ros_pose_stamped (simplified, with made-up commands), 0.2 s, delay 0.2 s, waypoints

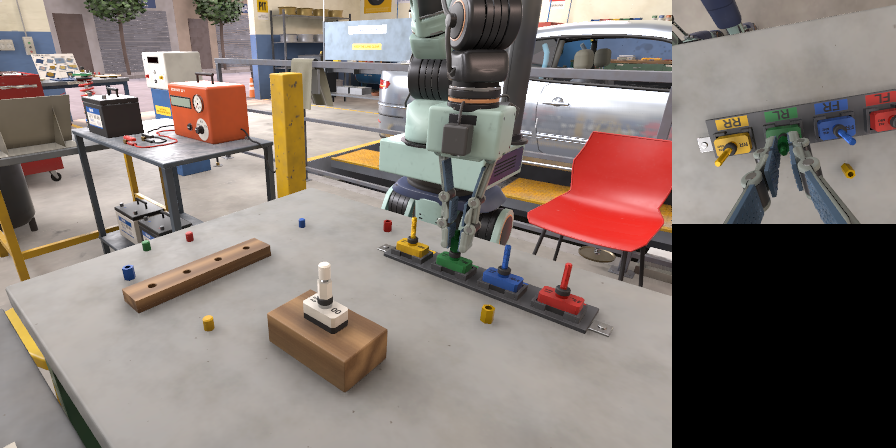R 393 263 945, 0 0 -100, -10 100 0, 13. Base. Camera 917 512 1201, -67 -63 -39, -68 73 -1
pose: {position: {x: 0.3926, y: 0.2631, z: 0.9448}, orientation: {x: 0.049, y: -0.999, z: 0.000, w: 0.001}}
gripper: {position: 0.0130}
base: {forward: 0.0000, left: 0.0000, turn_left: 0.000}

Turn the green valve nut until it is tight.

pose: {position: {x: 0.3928, y: 0.2634, z: 0.9443}, orientation: {x: -0.316, y: -0.949, z: -0.001, w: 0.001}}
gripper: {position: 0.0000}
base: {forward: -0.0004, left: 0.0001, turn_left: 0.000}
